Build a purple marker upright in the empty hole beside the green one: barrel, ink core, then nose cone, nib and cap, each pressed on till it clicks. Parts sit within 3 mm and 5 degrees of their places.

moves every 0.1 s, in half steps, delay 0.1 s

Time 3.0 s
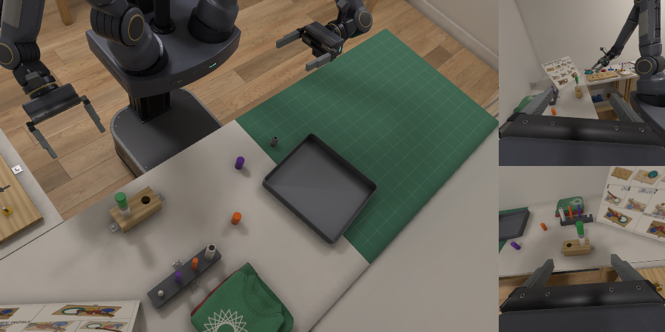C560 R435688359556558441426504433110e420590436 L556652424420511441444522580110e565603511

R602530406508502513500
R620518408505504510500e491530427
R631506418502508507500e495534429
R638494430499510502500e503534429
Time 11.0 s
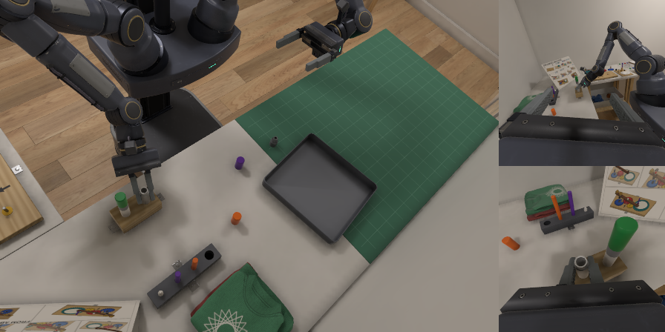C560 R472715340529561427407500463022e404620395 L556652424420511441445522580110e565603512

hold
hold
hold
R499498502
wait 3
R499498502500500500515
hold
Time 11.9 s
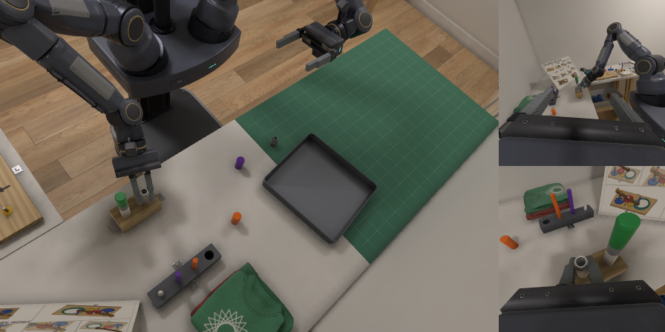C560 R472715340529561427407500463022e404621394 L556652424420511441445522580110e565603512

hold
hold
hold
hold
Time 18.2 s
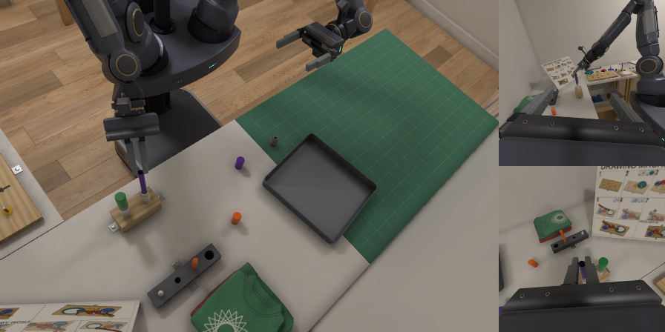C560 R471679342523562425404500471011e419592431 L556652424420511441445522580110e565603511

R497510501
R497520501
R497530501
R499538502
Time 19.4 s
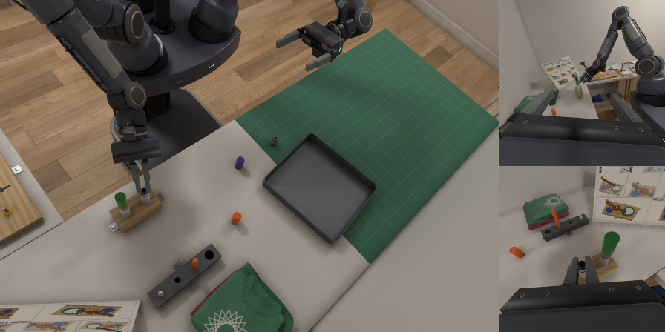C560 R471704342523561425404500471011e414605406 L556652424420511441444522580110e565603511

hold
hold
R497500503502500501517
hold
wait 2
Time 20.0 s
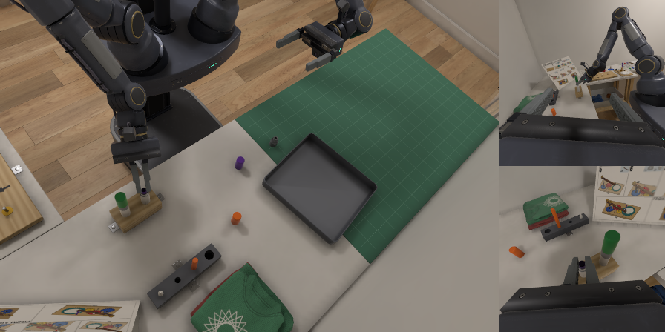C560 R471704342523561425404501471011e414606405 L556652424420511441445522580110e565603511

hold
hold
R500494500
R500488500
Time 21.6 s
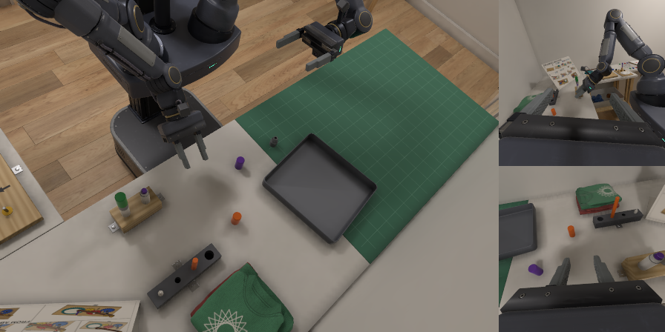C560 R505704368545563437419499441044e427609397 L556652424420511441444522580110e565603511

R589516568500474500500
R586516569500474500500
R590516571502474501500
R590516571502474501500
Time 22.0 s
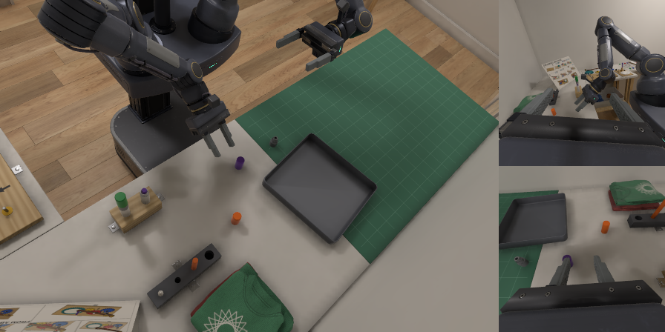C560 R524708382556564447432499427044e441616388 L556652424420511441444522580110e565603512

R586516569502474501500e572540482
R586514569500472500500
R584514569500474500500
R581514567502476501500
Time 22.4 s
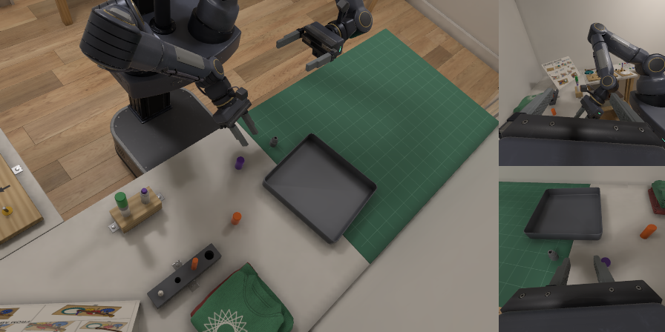C560 R543712397564565459447499415044e457624385 L556652424420511441444522580110e565603512

R567514552502480501500
R548514533502486501500
R525512515
R509508503501498498500
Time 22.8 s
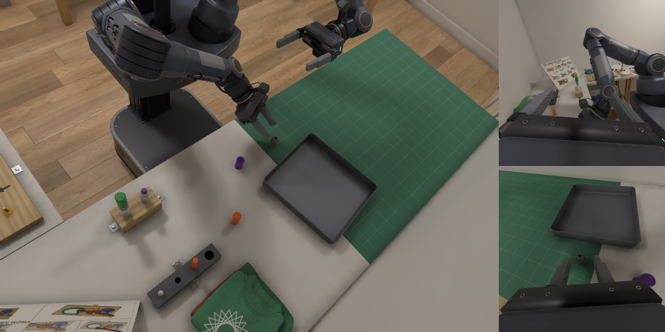C560 R558715408569566469460500409044e470629386 L557652424420511441444522580110e565603512

R502504501
hold
hold
R503510497
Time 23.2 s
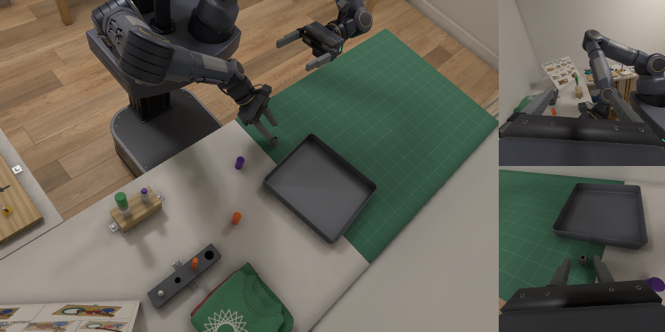C560 R559717408569566470460500408044e472631385 L556652424420511441445522580110e565603512

R510524495
R518542491
R520550490500500500488
R518546491
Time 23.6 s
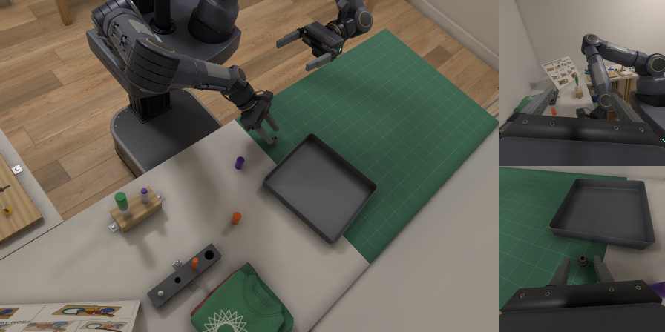C560 R562723407569566470460500408044e474635384 L556652424420511441444522580110e565603512

R513532494
R506516496
hold
hold
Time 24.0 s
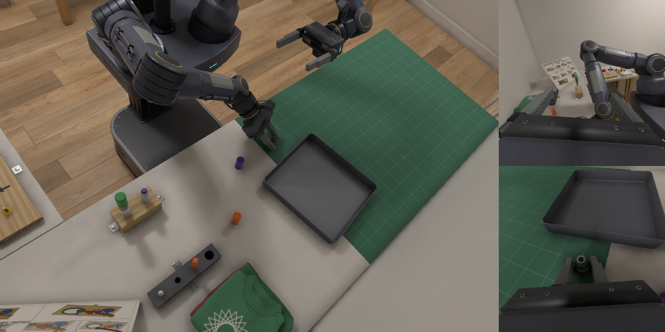C560 R565729405569566470460500408032e478642382 L556652424420511441444522580110e565603512

R497498501498500499468
hold
hold
hold
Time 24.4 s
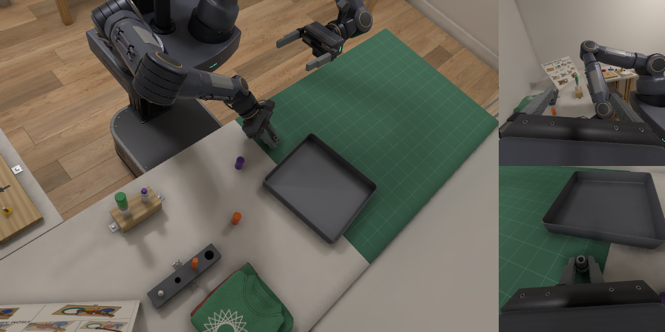C560 R565729405569565470460500408023e478642382 L556652424420511441444522580110e565603512

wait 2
R499492502
R497484501
R492470497
R482458490
R460460474500510500500
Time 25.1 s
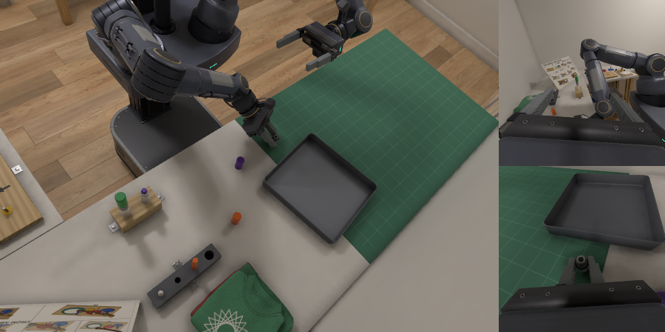C560 R564726405569565470460500408023e477640383 L557652424420511441445522580110e565603512

R436468457500518500500
R417472445500524500500
R409472438500526500500
R405472436500526500500
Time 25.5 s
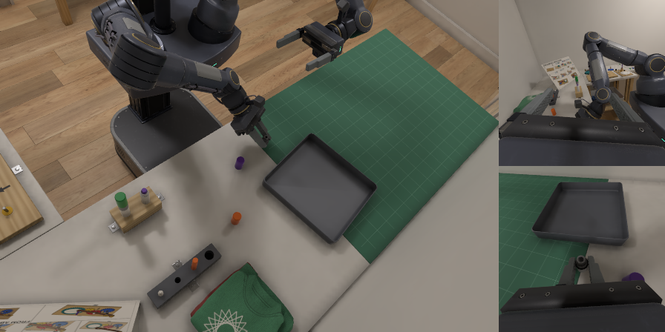C560 R552719397566565463451500413023e465631382 L556652424420511441445522580110e565603512

R404472436500526500500
R404472436500526500500
R405474436500526500500
R405472436499526502500
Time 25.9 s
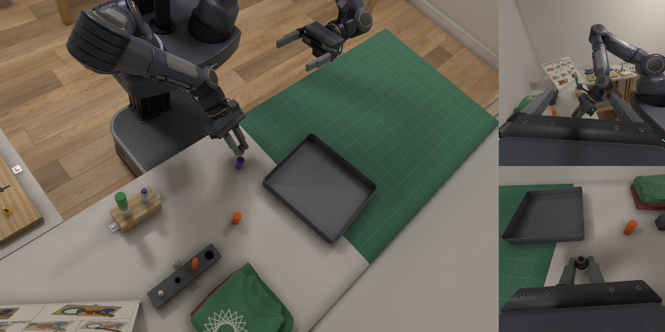C560 R533713383558565451435500424023e448622384 L556652424420511441445522580110e565603512

R404472436499526502500
R405472438500526500500
R405472438500526500500
R405472438498524499500
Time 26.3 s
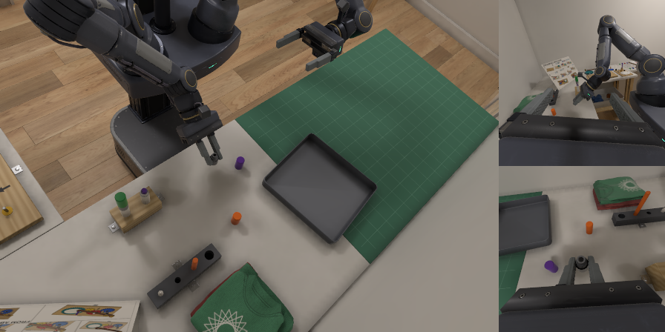C560 R513707369547566441422500437023e432612392 L556652424420511441445522580110e565603512

R405474438500524500500
R403472438500526500500
R403470438499526502500
R405472438499526502500
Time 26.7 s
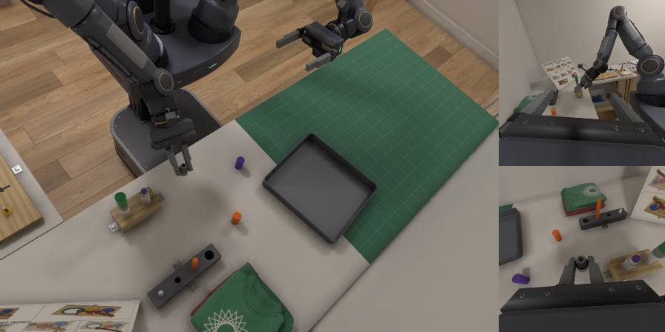C560 R493702356536566434412500452023e421604404 L556652424420511441445522580110e565603512

R408474441498524499500
R427486454498520499500
R451498471500514500500
R477508486
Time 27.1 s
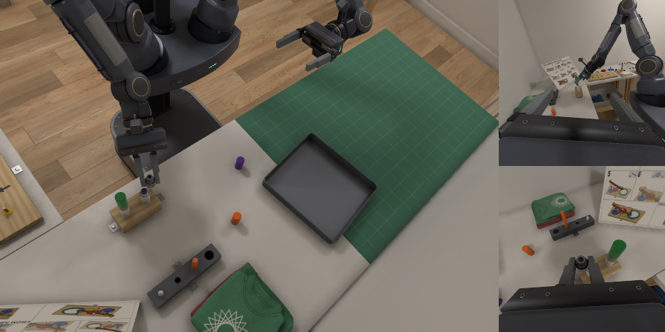C560 R474697344524565428405500468023e417599414 L556652424420511441445522580110e565603512

R491512497
R497510501
R499506502
hold
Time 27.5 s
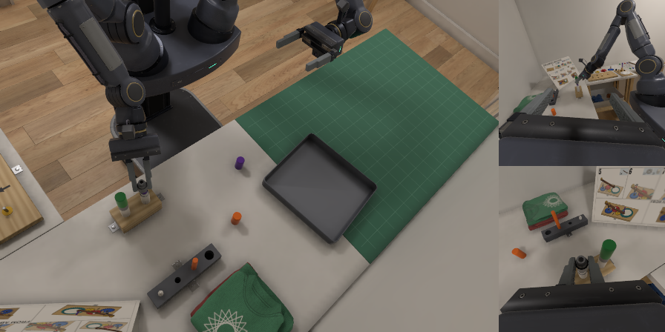C560 R471699342522565428404500471023e417600412 L556652424420511441445522580110e565603512

hold
hold
R501500503
R501506503
R501510503
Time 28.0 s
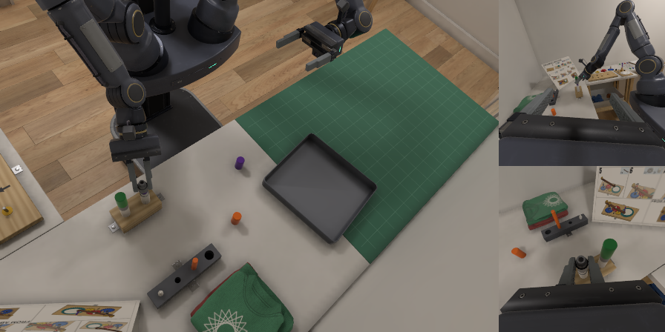C560 R471700342522565428404500471023e417601411 L556652424420511441445522580110e565603512

R499510502
R499510502
R499510502
R499510502
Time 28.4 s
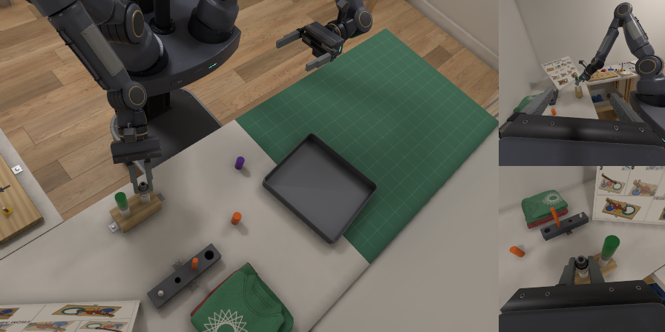C560 R471703342522565428404500471023e416602409 L556652424420511441445522580110e565603512

R499510502
R499510502
R499510502
R499510502
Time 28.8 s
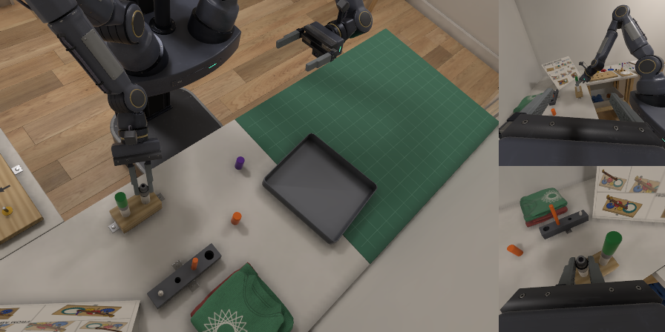C560 R472705342522565428404500471023e416604406 L556652424420511441445522580110e565603512

R499510502
R497510501502502501500
R497516501506502502500
R497520501
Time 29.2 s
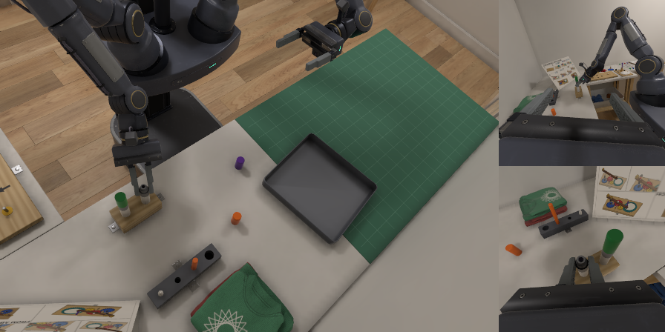C560 R472706342522565427404500471023e416606404 L556652424420511441445522580110e565603512

R497526503506500502500
R495530503508500503500
R498500499500500500500
R499500502503500499500
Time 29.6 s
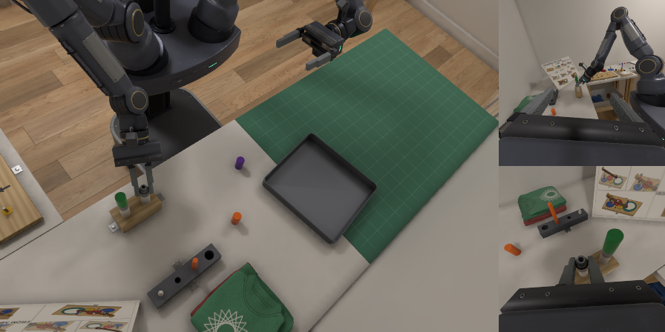C560 R471706342521566428404499471023e416606404 L556652424420511441445522580110e565603511

hold
R499500504502500501500
hold
hold
R499500504502500501515
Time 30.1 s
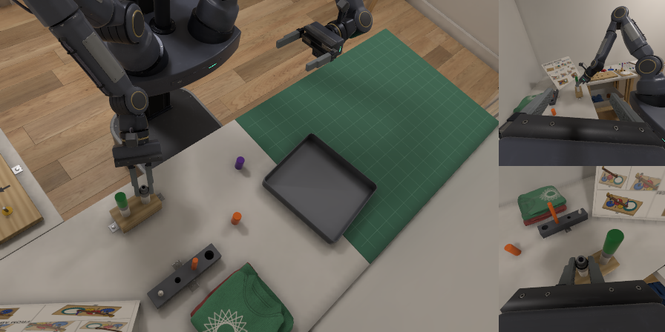C560 R472706342521566428404499471023e416605405 L556652424420511441445522580110e565603512

R499500504504500501500
hold
hold
hold
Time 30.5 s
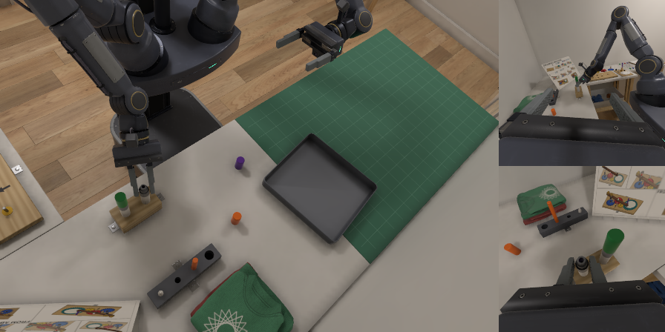C560 R472707342521567429404499471035e417605405 L556652424420511441445522580110e565603512

hold
hold
R499492502
R499482502
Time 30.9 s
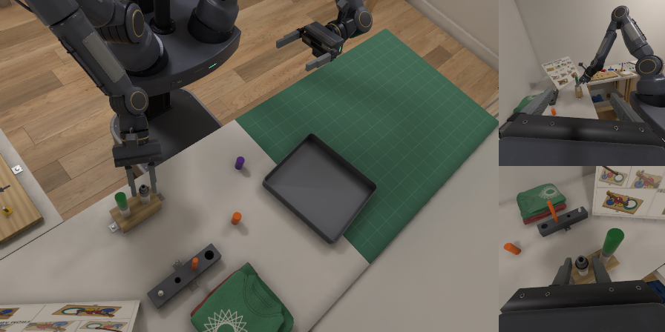C560 R471707342521568429404499471038e417605405 L556652424420511441445522580110e565603512

R499468502
R500456500
R508454482498502499500
R519456458498506499492
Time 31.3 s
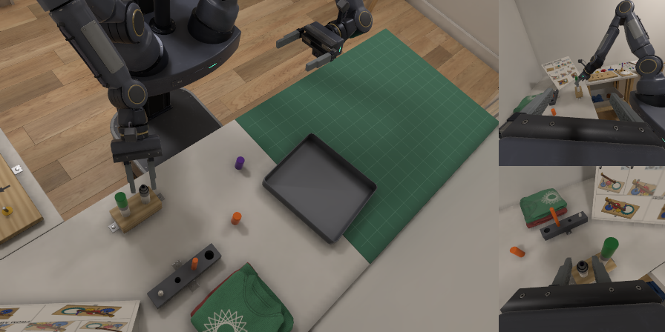C560 R472699342521567429404499472038e418601411 L556652424420511441445522580110e565603512

R528460431496510499500
R535464417494512498500
R537472405494516498500
R537484403494516498500
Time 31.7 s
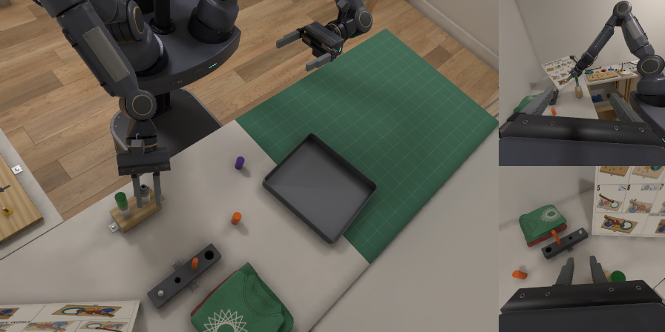C560 R478692326516565426402500479030e422601408 L556652424420511441444522580110e565603512

R532506405494514500500
R525530407496510501500
R517554417
R516570423498502499500
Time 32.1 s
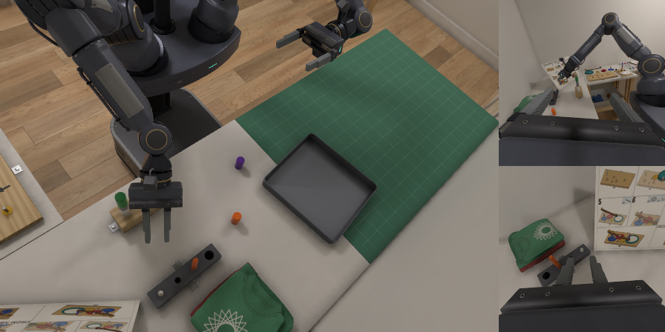C560 R485695306509563423401499488030e429611394 L556652424420511441444522580110e565603512

R510578434
R507578443e517578444
R501562458
R501544473
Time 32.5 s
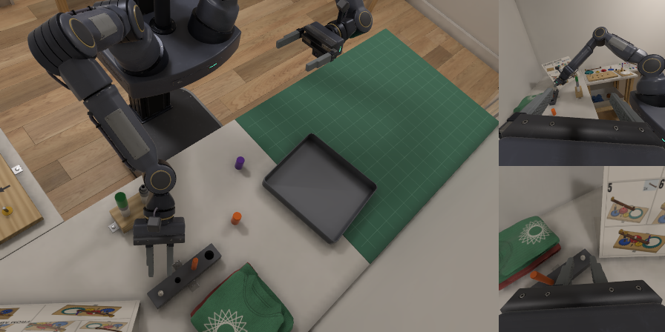C560 R487711292509563423401499488030e434626381 L556652424420511441444522580110e565603512

R499524485
R498512493
R499504497
hold
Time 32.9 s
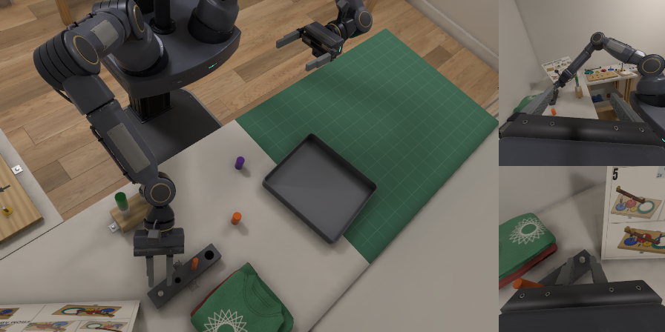C560 R487716289509563423401500488030e436633377 L556652424420511441444522580110e565603512

R499498502
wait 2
R501502498
R500508494498500499500
R500518487
